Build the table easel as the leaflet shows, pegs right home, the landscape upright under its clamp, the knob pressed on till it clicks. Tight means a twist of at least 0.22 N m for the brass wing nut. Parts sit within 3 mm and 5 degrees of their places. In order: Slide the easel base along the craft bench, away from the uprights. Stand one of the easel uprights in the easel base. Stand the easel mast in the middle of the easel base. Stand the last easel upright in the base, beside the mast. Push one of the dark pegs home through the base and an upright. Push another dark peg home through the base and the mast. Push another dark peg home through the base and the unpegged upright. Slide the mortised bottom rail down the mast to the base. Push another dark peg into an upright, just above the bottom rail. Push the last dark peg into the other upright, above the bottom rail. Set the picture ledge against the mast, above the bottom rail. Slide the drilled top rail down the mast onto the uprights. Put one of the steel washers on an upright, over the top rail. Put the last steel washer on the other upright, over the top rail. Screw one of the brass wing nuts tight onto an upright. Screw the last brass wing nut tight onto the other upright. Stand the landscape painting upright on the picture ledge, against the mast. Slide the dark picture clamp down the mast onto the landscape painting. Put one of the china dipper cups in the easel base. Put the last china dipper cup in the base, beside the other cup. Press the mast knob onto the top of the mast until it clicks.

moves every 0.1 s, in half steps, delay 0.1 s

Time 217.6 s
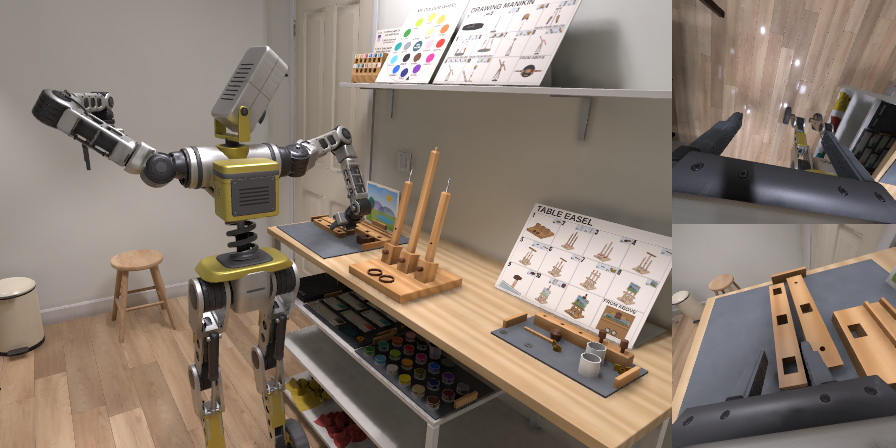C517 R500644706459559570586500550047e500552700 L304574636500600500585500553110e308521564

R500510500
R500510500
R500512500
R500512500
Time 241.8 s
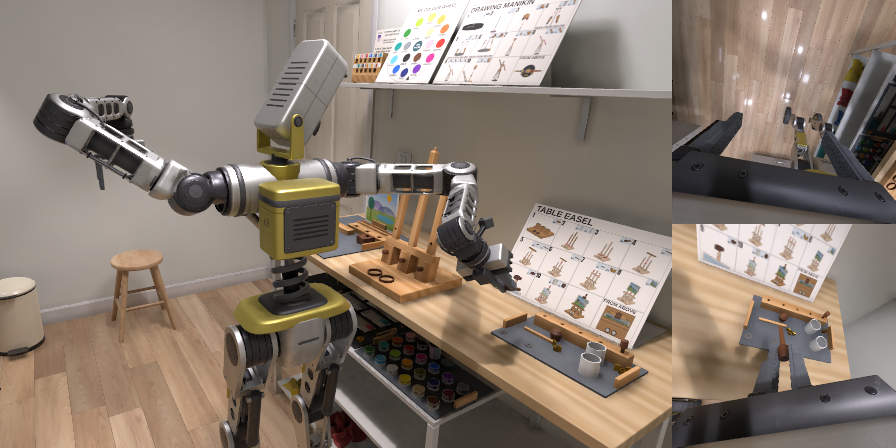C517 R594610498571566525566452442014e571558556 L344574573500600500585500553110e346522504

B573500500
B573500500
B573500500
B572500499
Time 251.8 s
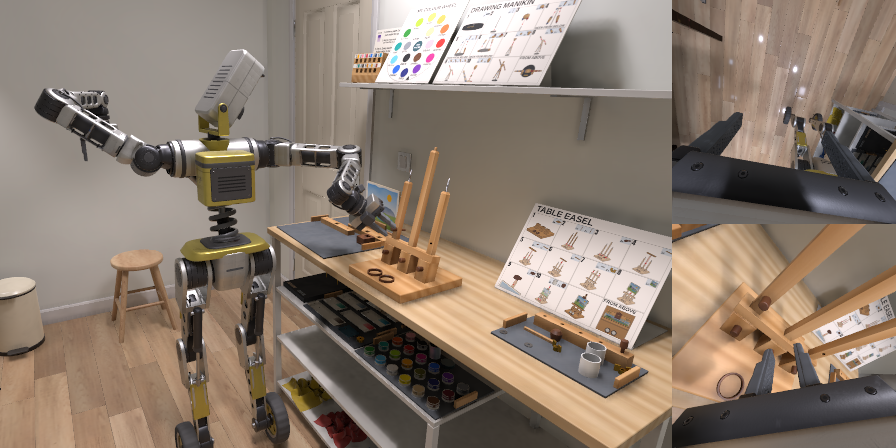C517 R542611598577560522564426480027e511563654 L280574677500600500585500553110e285522604

B470500500
B464500501
B458500501
B452500500
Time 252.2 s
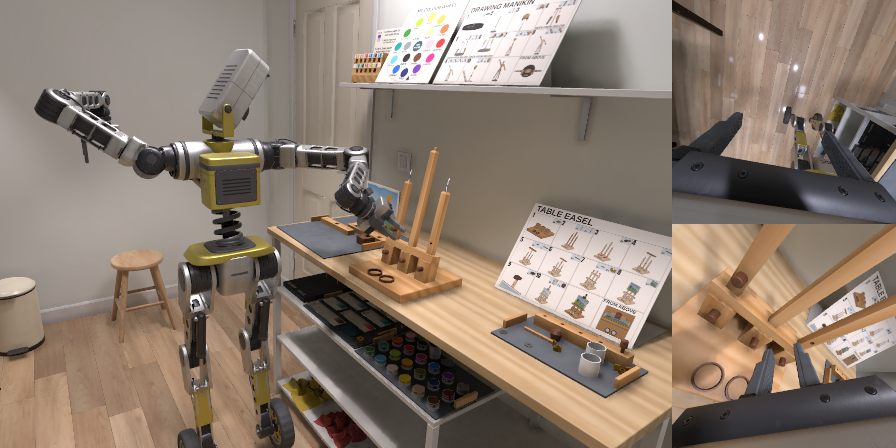C517 R550611586577560522564426480027e519563641 L288574665500600500585500553110e293522590

B446500500
B442500500
B438500501
B435500501
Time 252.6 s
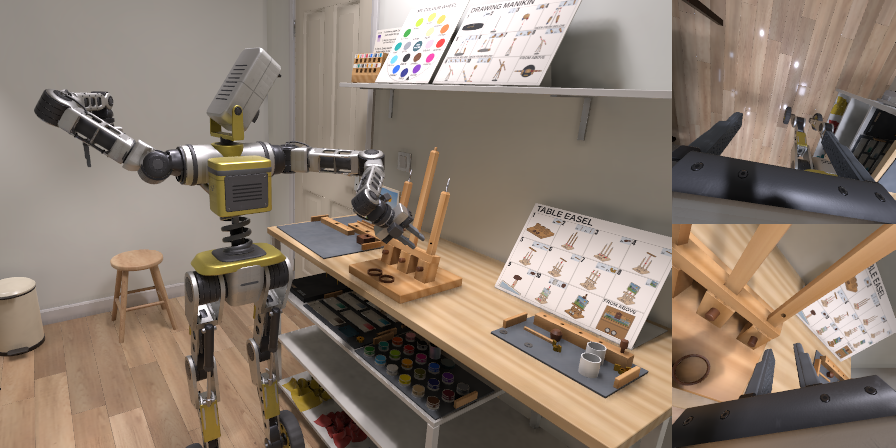C517 R563612565577560522564426480027e532563620 L301574644500600500585500553110e306522569

B433500500
B431500500
B429500501
B429500501
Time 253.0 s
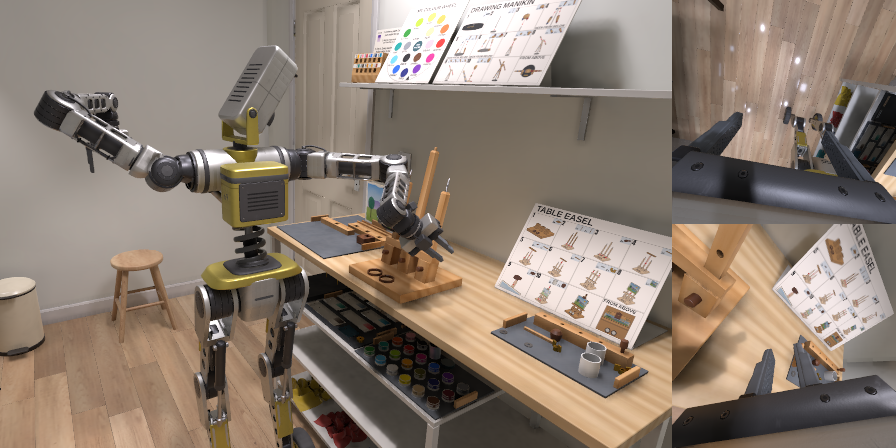C517 R579611540577560523564426481027e548563594 L317574618500600500585500553110e322522542

B430500500
B431500500
B433500501
B436500501
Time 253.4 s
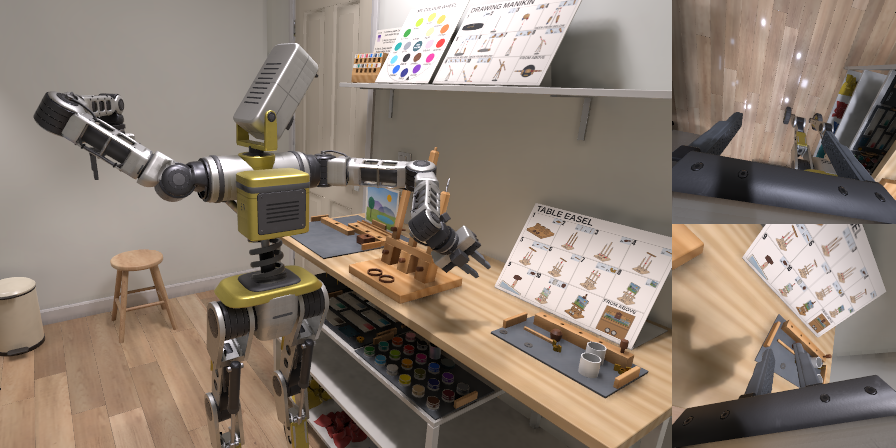C517 R595612514577560523564426481027e564563568 L333574592500600500585500553110e338522516

B439500500
B443500500
B447500501
B453500501
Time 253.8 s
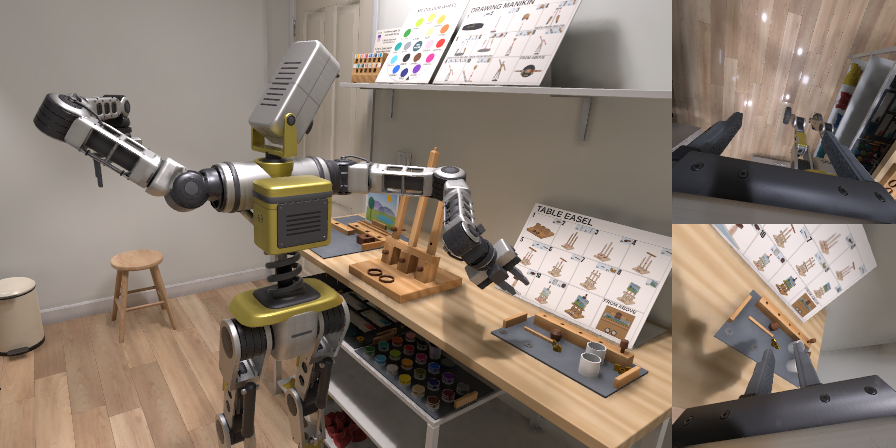C517 R609612491577560523564426481027e578563546 L347574569500600500585500553110e352522494

B459500500
B465500500
B471500500
B478500500
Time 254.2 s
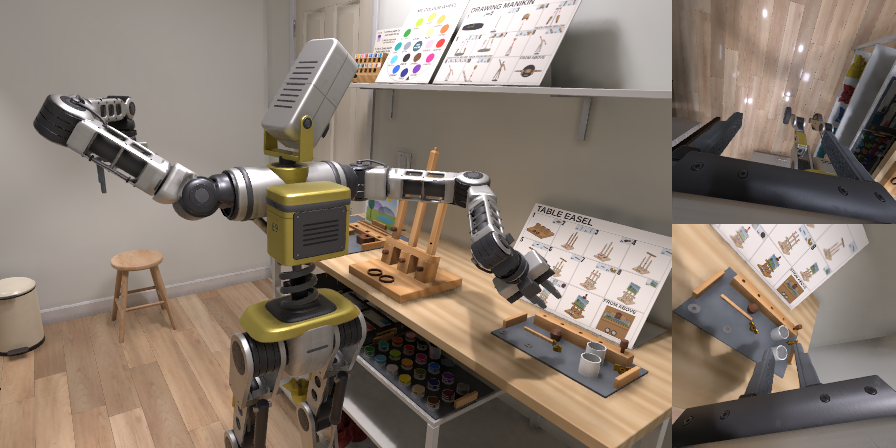C517 R619612477576560523564426481027e586563533 L356574554500600500585500553110e360522481

B486500500
B493500500
hold
hold
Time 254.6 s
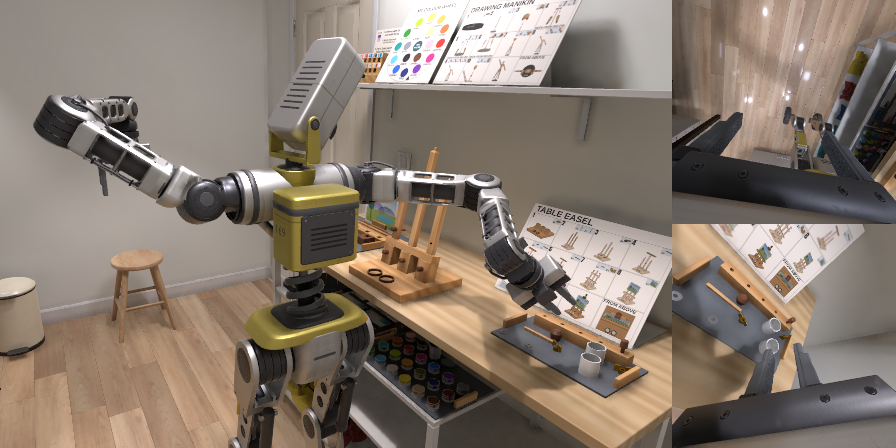C517 R621612472577560523564426481027e588563529 L359574549500600500585500553110e363522477

hold
hold
R501502499497498500500
R508508491483488498500
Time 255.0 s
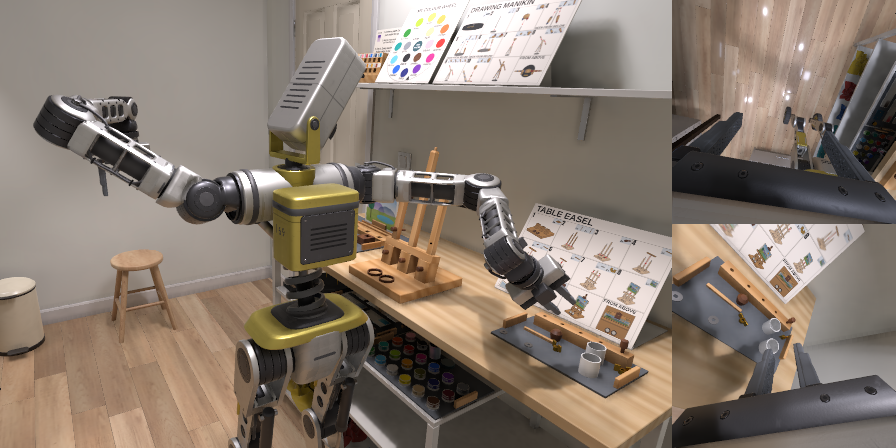C517 R621612472577560523564426481027e588563530 L359574550500600500585500553110e363522478

R518518483466476496500
R530528481452466497500
R539534484442460499500
R546536490438458500500
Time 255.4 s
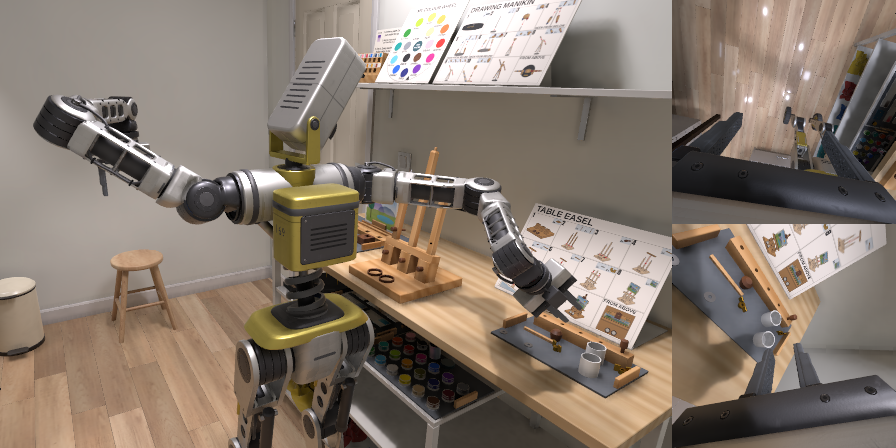C517 R626616469573565520563424516027e588567529 L359574550500600500585500553110e363522477

R555536499439458502500
R564536507439460505500
R570534515438462506500
R579530526438462506500
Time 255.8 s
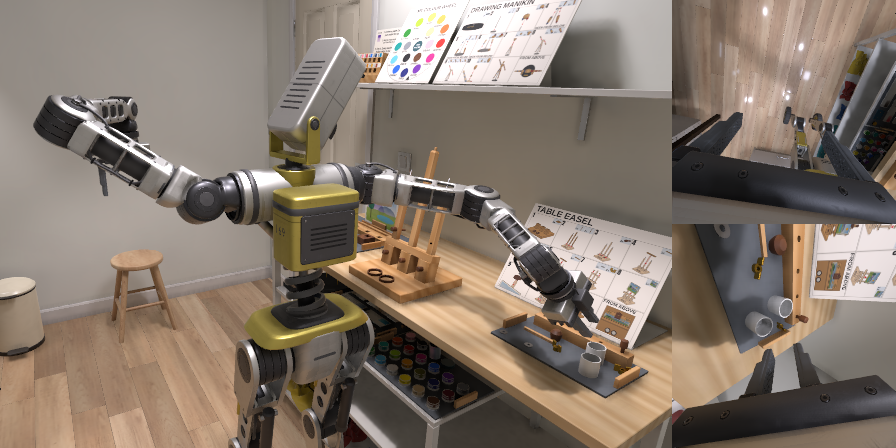C517 R639624469566574510551445566027e589573534 L359574550500600500585500553110e363522477

R585526531439464507500
R585518537442468507500
R580512540448472504500
R566512535460480502500
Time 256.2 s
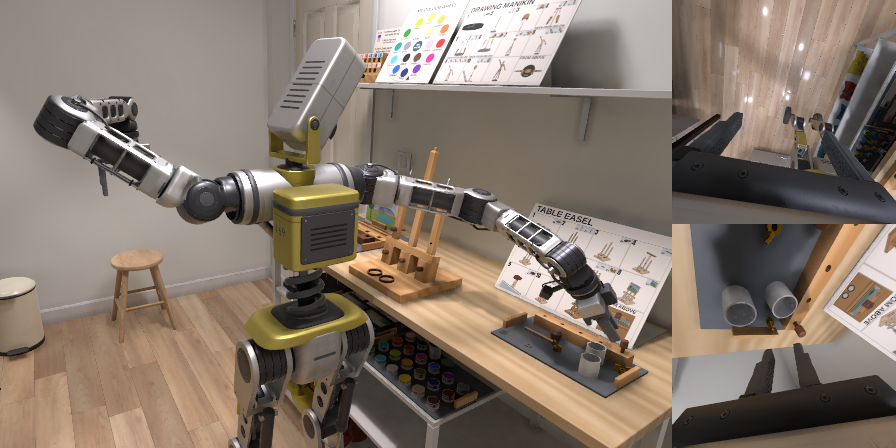C517 R657629476562578493531484594027e590576544 L359574550500600500585500553110e363522477

R545512525473488500500
R522506512
hold
R500498500499500499500
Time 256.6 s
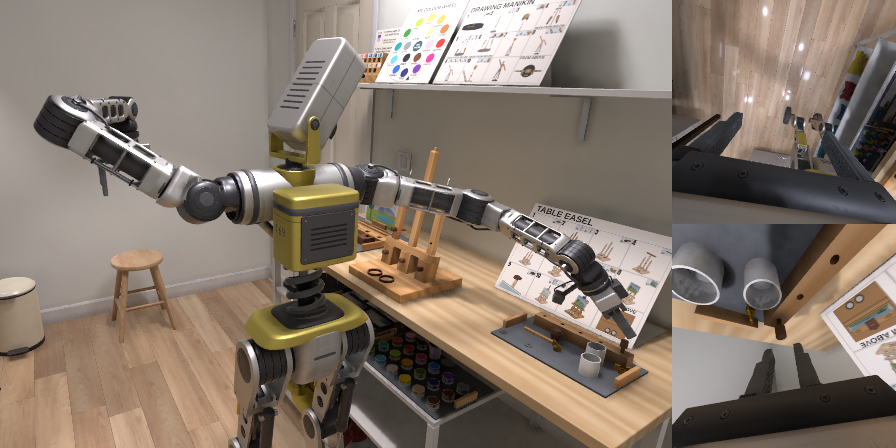C517 R666631481562577486523500597027e590577546 L359574550500600500585500553110e363522477

hold
hold
hold
R500514500501500501500
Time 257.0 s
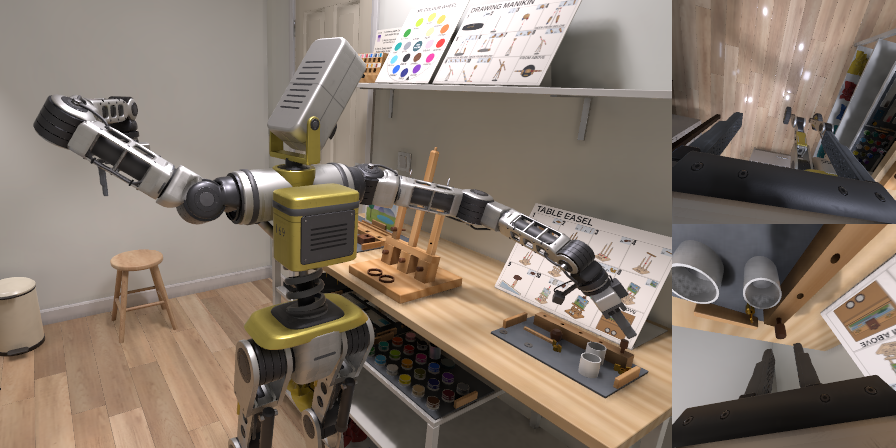C517 R665631481563576485523500597027e590577547 L359574550500600500585500553110e363522477

R500528500
R500532500
R500530500
R500522500
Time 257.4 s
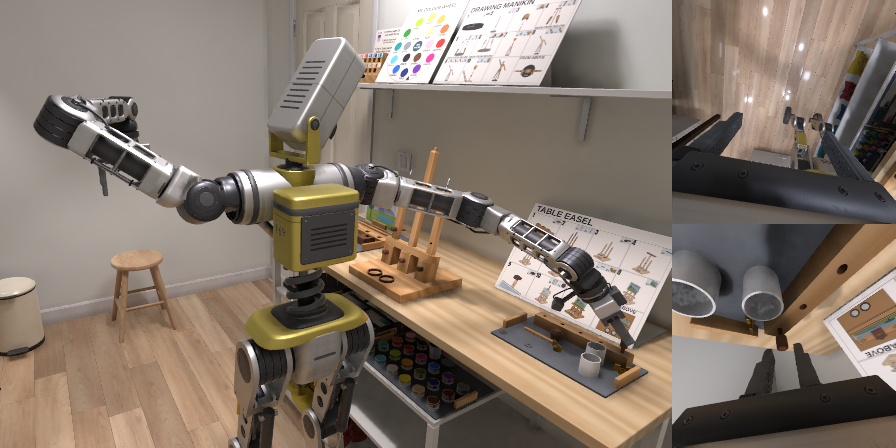C517 R666637481562577486523500597027e589579545 L359574550500600500585500553110e363522477

R499512499
R500506500
hold
hold
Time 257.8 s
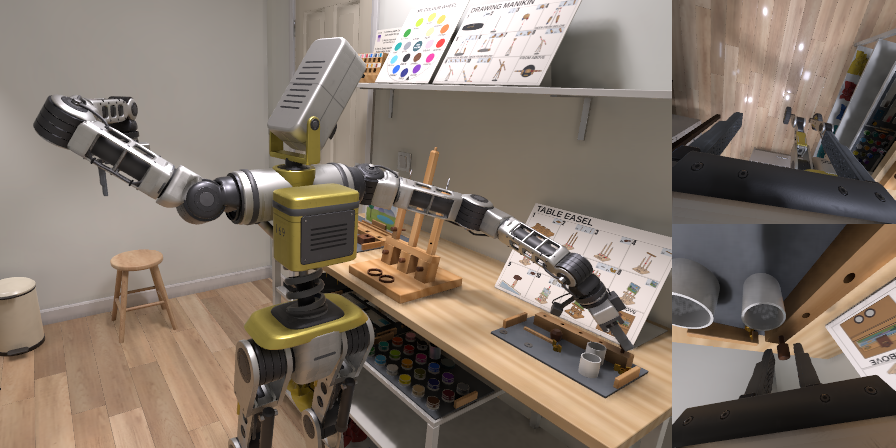C517 R666639481562577486523500597027e589580545 L359574550500600500585500553110e363522477

R500500500500500500473
hold
hold
hold
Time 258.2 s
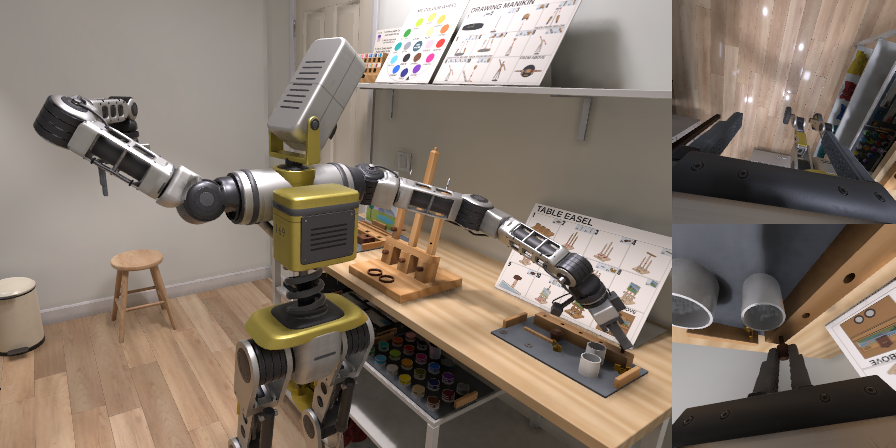C517 R666639481562577486523500597014e589580545 L359574550500600500585500553110e363522477

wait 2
R500488500
R500476500
R500468500
R500466500
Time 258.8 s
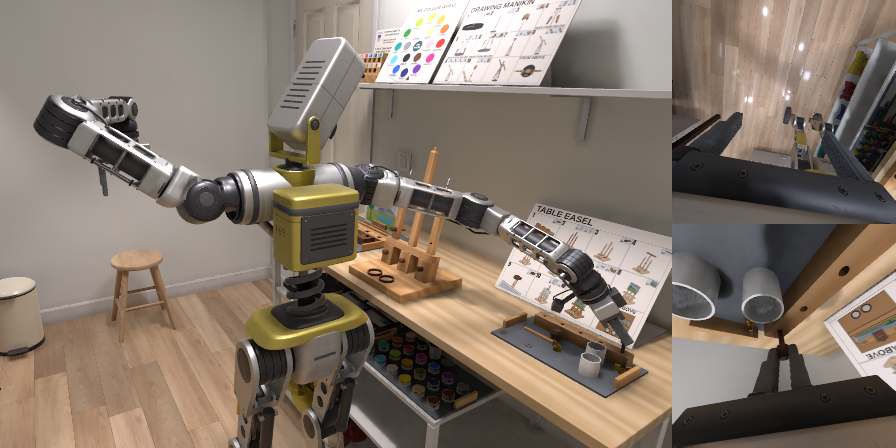C517 R666635481562577486523500597014e590578546 L359574550500600500585500553110e363522477

R500468500e504482504
R499470499501502501500e504484501
R494470492504504501500e503486497
R485470478510510498500
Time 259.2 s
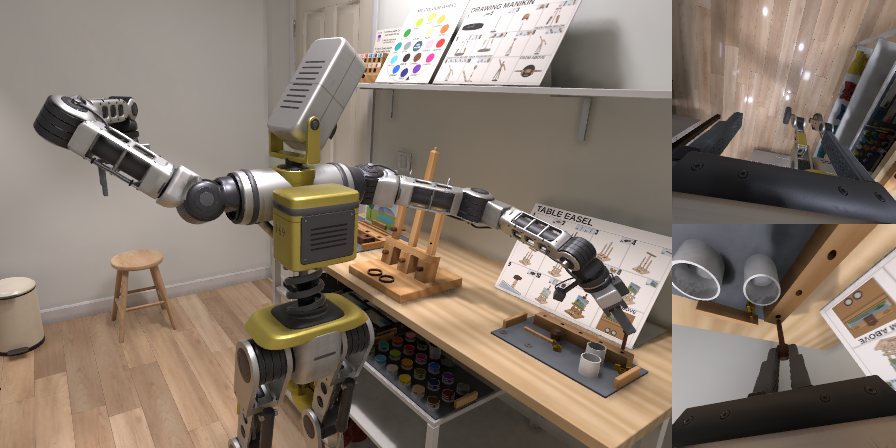C517 R665628480562577486524499597014e590575546 L359574550500600500585500553110e363522477

R459476444525528496500
R433482416541544496500
R422482408551552495500
R422480419552556490500
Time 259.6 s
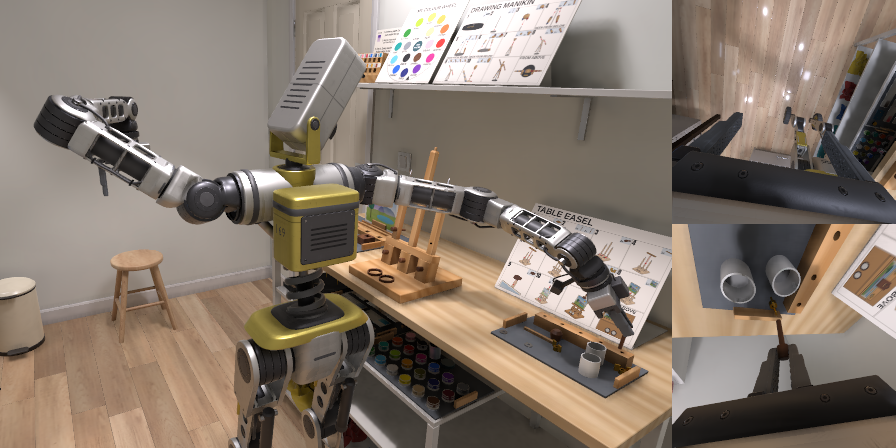C517 R652623464561579489550472582014e589573536 L359574549500600500585500553110e363522477

R427476437553556489500
R434472454552552487500
R446476470545544489500
R462482485534534493500
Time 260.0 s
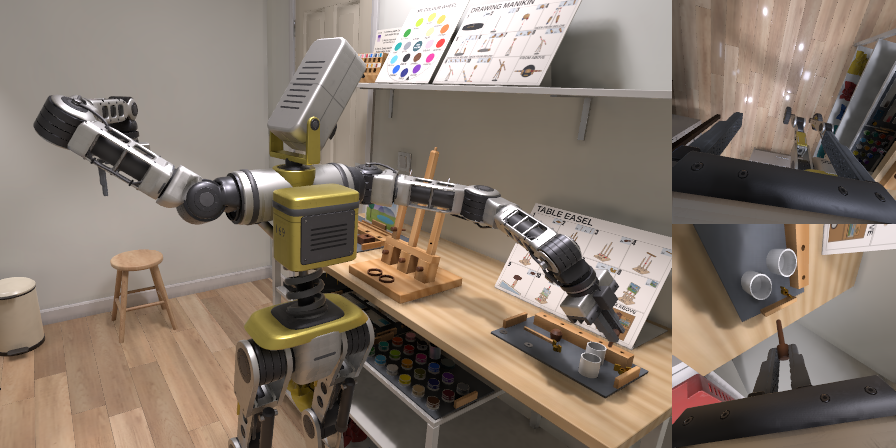C517 R638618454565576494571443541014e587569527 L359574549500600500585500553110e363522477

R481490494520520496500
hold
R500500500
hold
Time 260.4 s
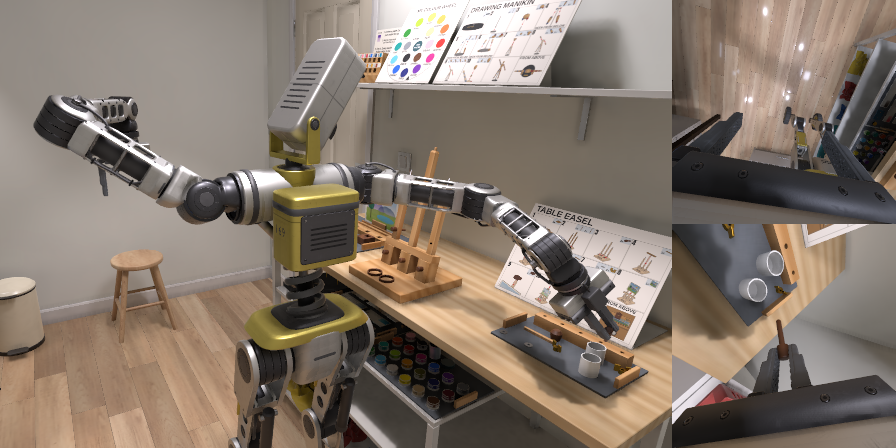C517 R636616453565576495573438529014e587568526 L359574550500600500585500553110e363522477

B501500500
B505500500
B513500500
B522500500
B531500500
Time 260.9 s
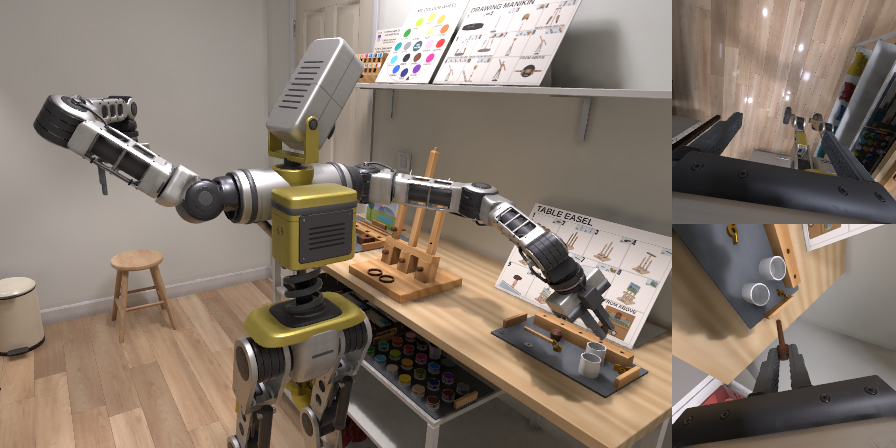C517 R633617457565576495573439529014e584568531 L356574554500600500585500553110e360522482

B539500500
B546500500
B552500501
B558500501
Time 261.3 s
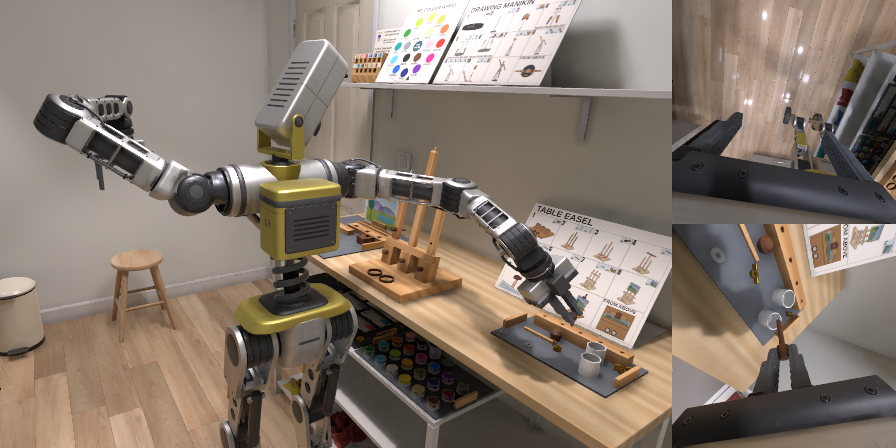C517 R623616474565576495573439529014e574568547 L346574570500600500585500553110e349522498

B563500500
B566500500
B568500501
B568500501
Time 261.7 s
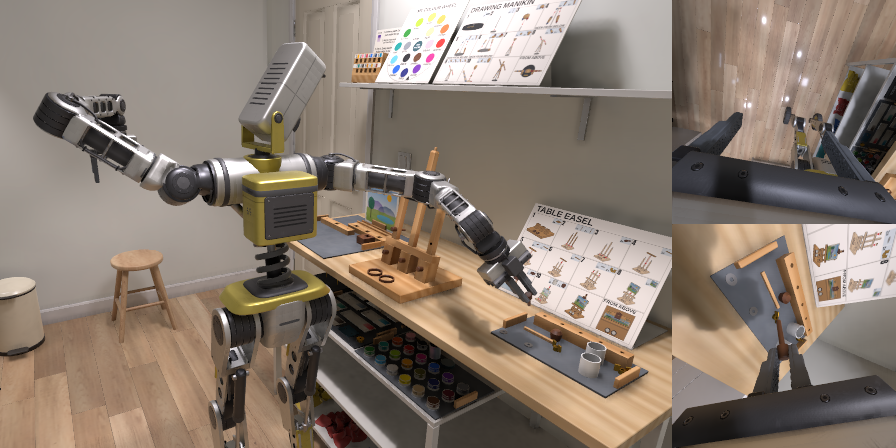C517 R607616499565576495573439529014e558568572 L330574595500600500585500553110e334522523

B568500500
B566500500
B564500500
B560500500
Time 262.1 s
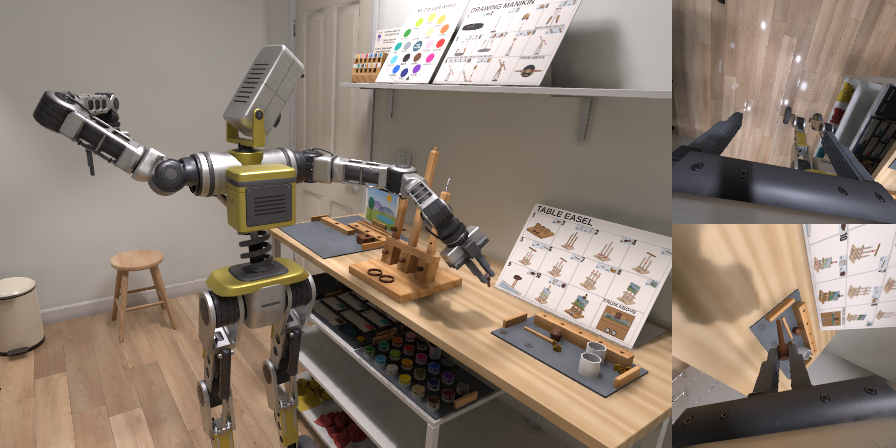C517 R591616524565575495573439530014e543568597 L314574620500600500584500553110e318522548

B555500501
B549500501
B542500500
B534500500
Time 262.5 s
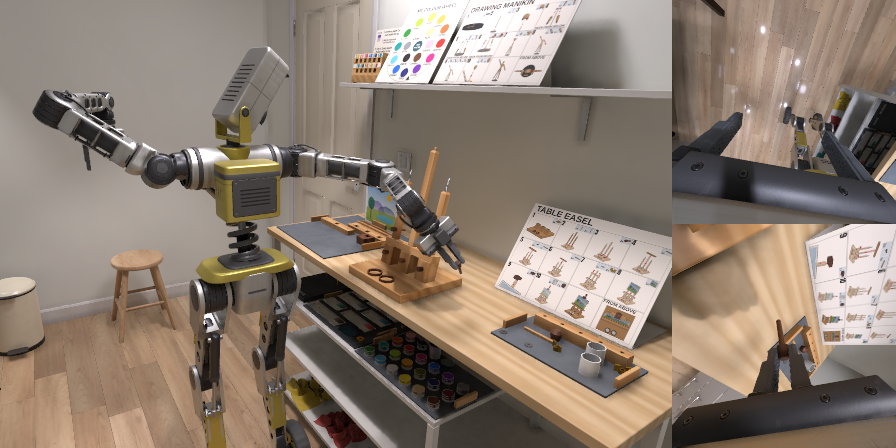C517 R580616543565575495573439530014e531568616 L302574638500600500584500554110e307522566

B525500500
B517500500
B508500500
hold
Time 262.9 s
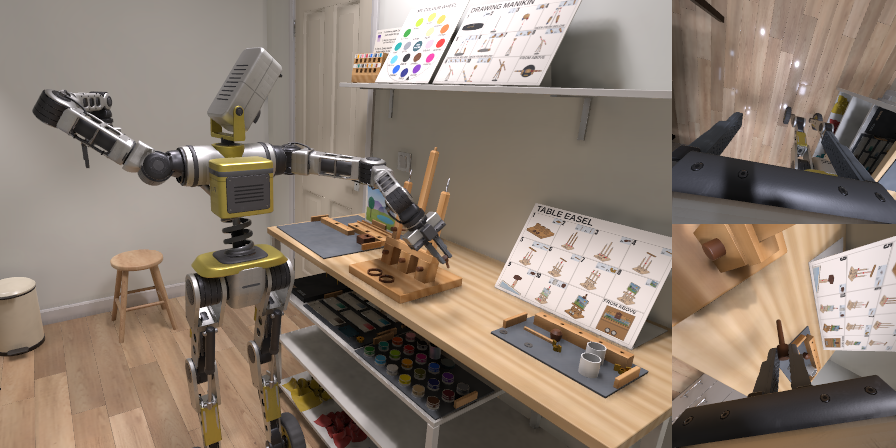C517 R575616550565575495573439530014e526568623 L298574645500600500584500554110e302522573

hold
R486494501517516496500
R468484506534532493500
R460478515548540492500
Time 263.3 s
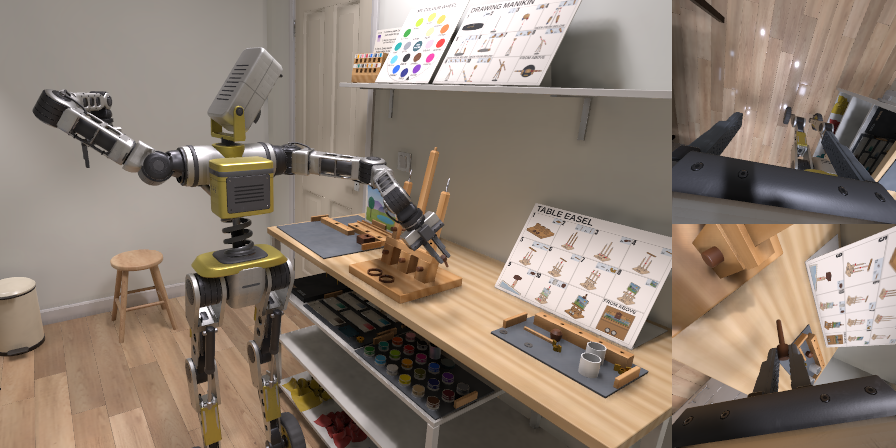C517 R572615550567574497574434513014e527567623 L298574645500600500584500554110e302522573

R459482527555546493500
R458488546559548497500
R459494560559546500500
R464500570555542504500
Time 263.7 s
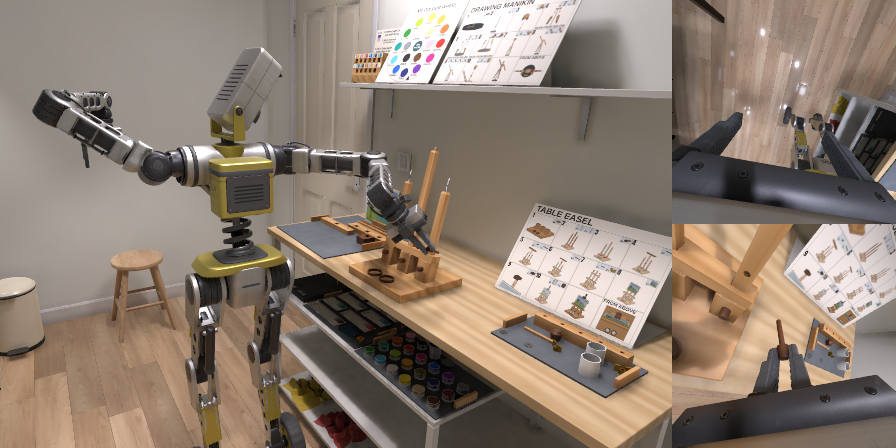C517 R563612559570572504566438458014e528562628 L298574645500600500584500554110e302522573

R469506572550536508500
R480512563537526507500
R494514548524516506500
R500510527513508504500
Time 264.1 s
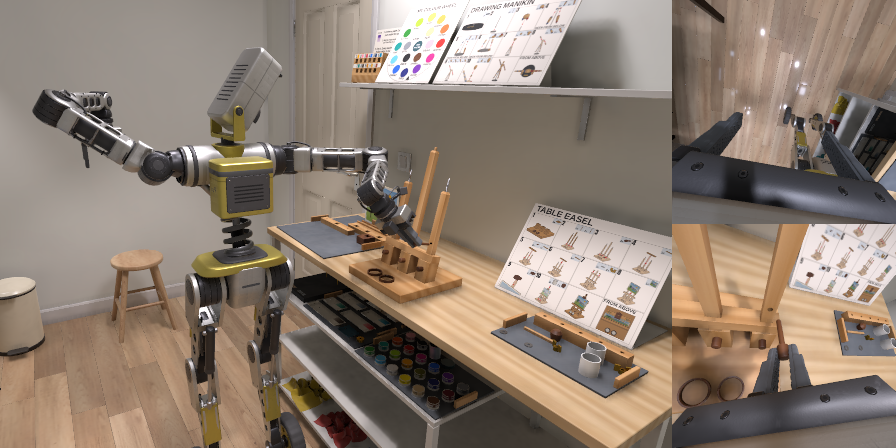C517 R558614573568573510557457430014e530561638 L298574645500600500584500554110e302522573

hold
hold
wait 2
R501498501
R503496506
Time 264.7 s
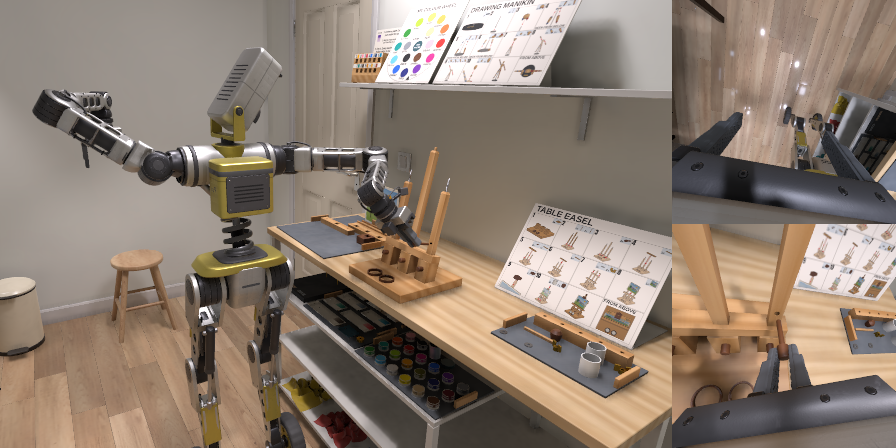C517 R559614574567573511556459428014e530561638 L298574645500600500584500554110e302522573

R506496508499500499500
R507498507
R509500505
R507502504
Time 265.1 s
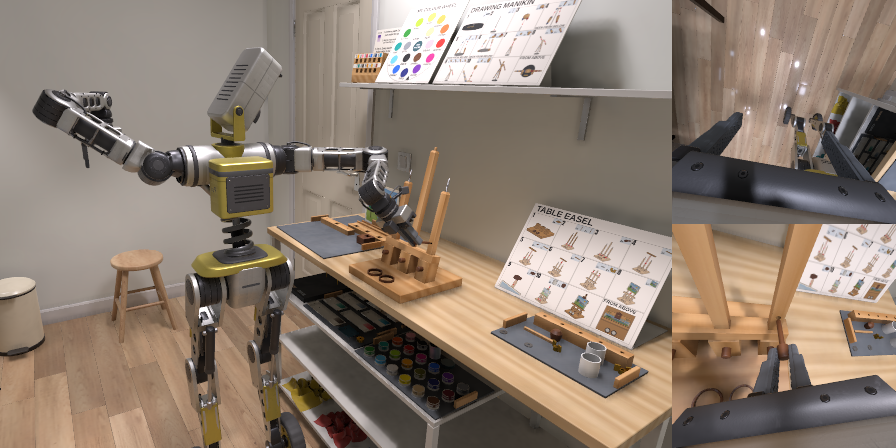C517 R560614575568573510556458429014e530561640 L298574645500600500584500554110e302522573

R506504503
R504506501
hold
R504502501
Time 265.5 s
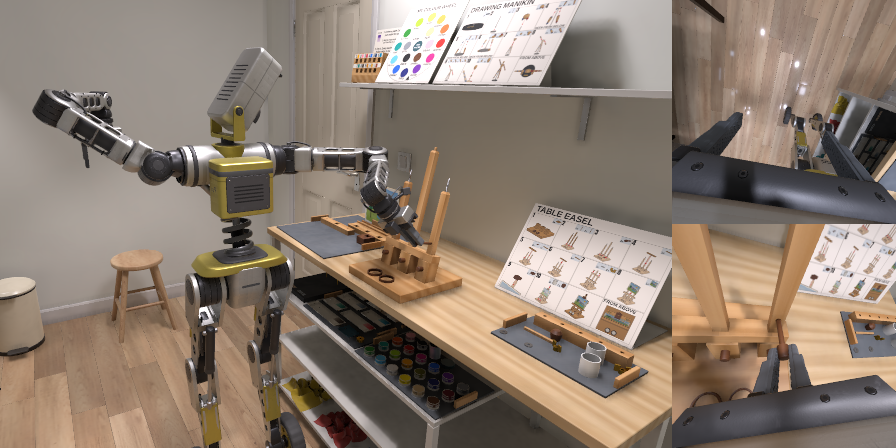C517 R561614576568573510556458429014e530562641 L298574645500600500584500554110e302522573

R507502504
R507502507
R509502508
R510502507
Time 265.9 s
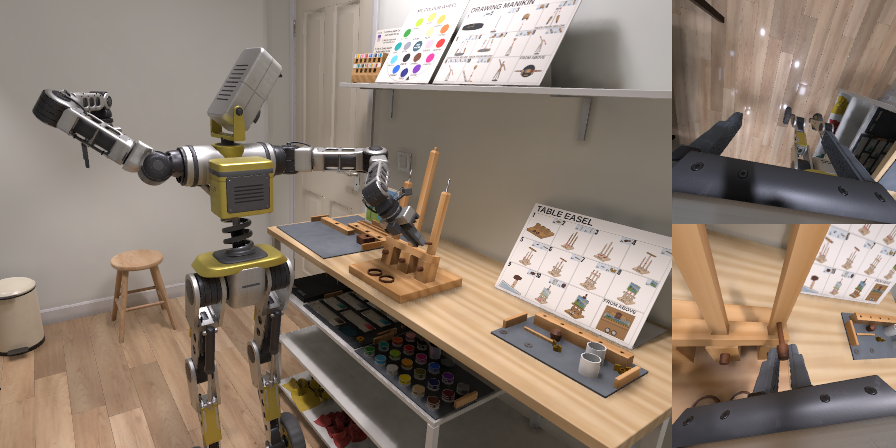C517 R563615577568573510556458429014e530562642 L298574645500600500584500554110e302522573

R510502507
R509502505
R509502505
R510502507
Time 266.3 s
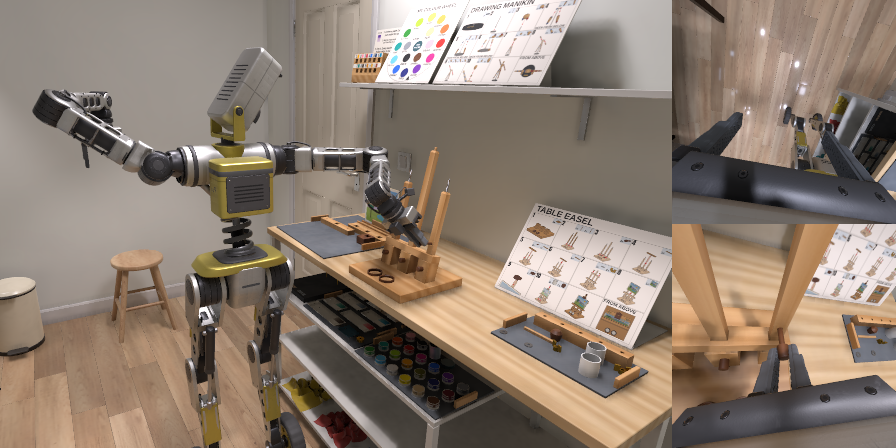C517 R565615578568573510556458429014e531562643 L298574645500600500584500554110e302522573

R510502507
R510502507
R509502505
R509502505
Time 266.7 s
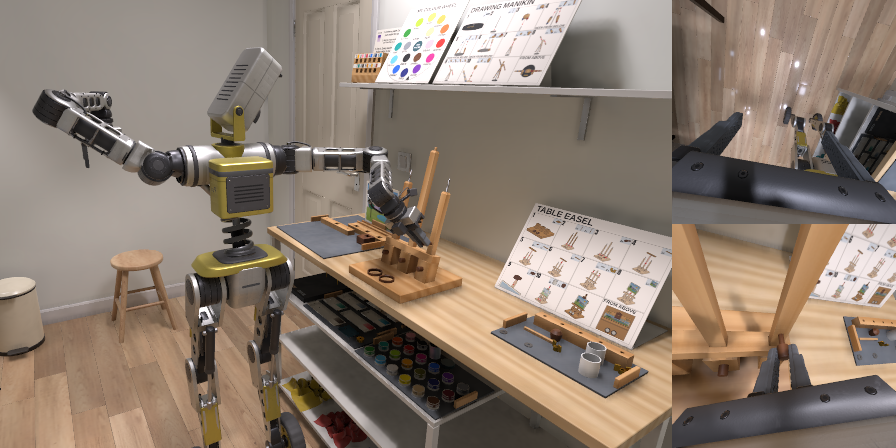C517 R567616579568573510556458429014e531562645 L298574645500600500584500554110e302522573

R510502507
R510502507
R509502505
R509502505
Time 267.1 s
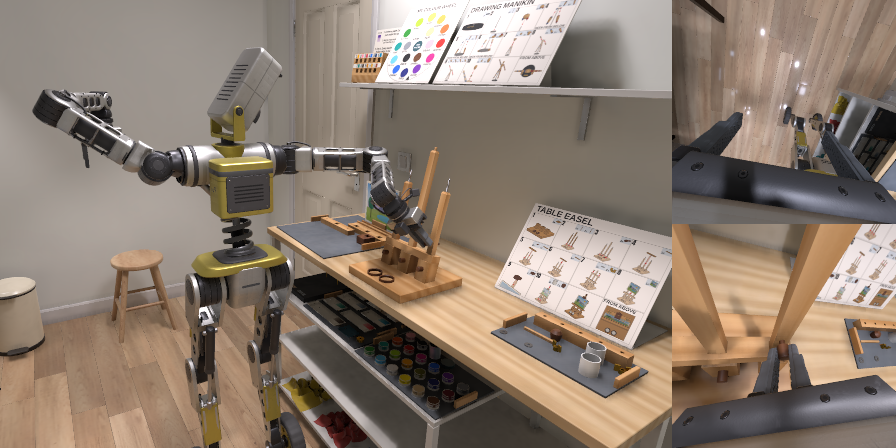C517 R569616581568573510556458429014e531562646 L298574645500600500584500554110e302522573

R510502507
R509502508
R506502505
hold
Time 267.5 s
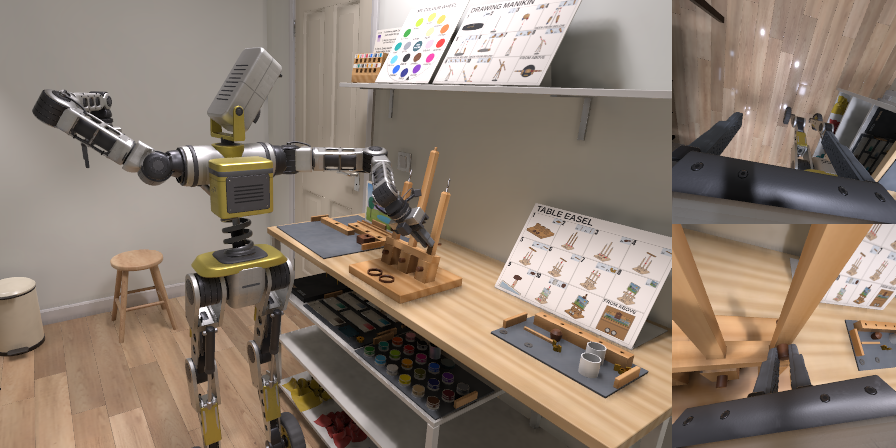C517 R570617581568573510556458428014e531563647 L298574645500600500584500554110e302522573

hold
R501500501500500500500
hold
hold
hold
R500500500
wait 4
R500500500500500500510
hold
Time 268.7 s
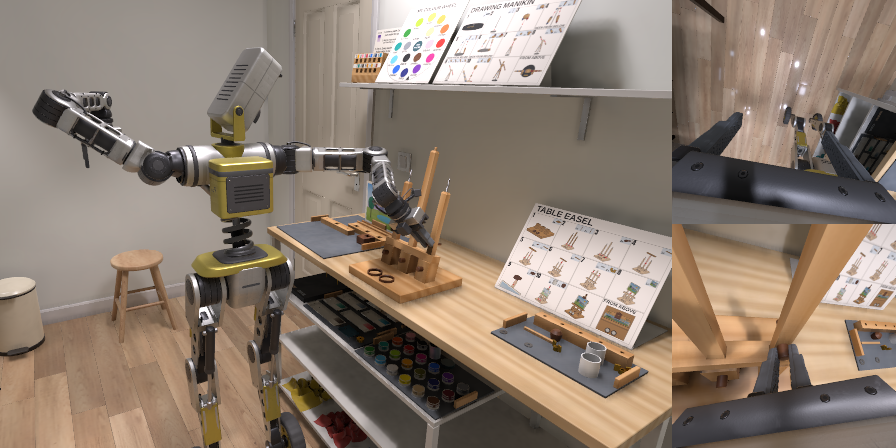C517 R570617581568573510556458428017e531563647 L298574645500600500584500554110e302522573

hold
hold
R494496497
R483490490501500499500
R456486492499498504500
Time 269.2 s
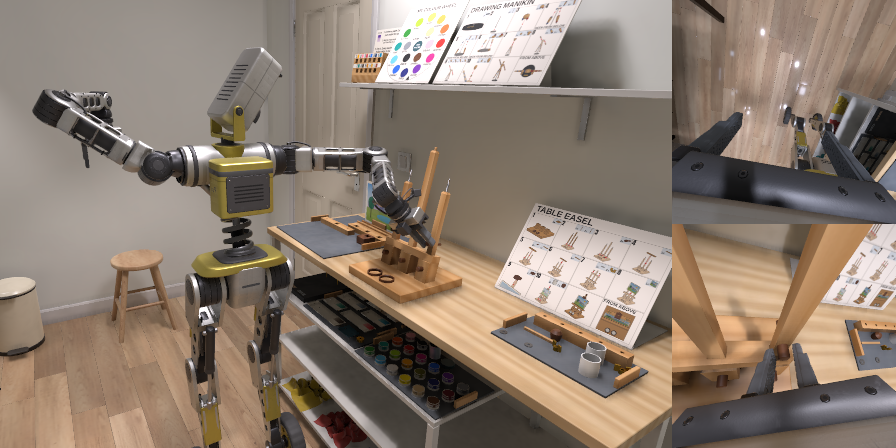C517 R569616581568573510556458428024e531562646 L298574645500600500584500554110e302522573

R422486505496496513500
R400496530494492527500
R388514555492486539500
R386526575491478546540
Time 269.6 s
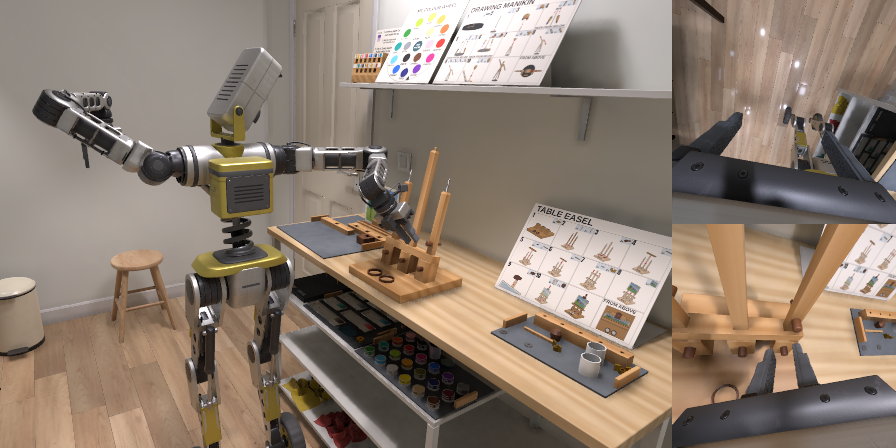C517 R551614584556582510564464432024e530562652 L298574645500600500584500554110e302522573

R390532589492472547540
R400534598494464546540
R412534609497456545525
R428534618502450542500
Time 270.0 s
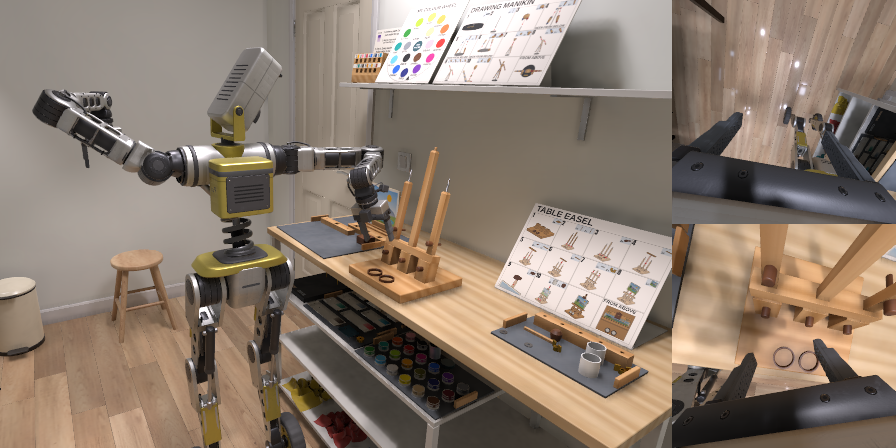C517 R528621604524596513586485452090e527564671 L298574645500600500584500554110e302522573

R445534626509446538500
R462532631517444532500
R482528635524444524500
R504526636529446518500
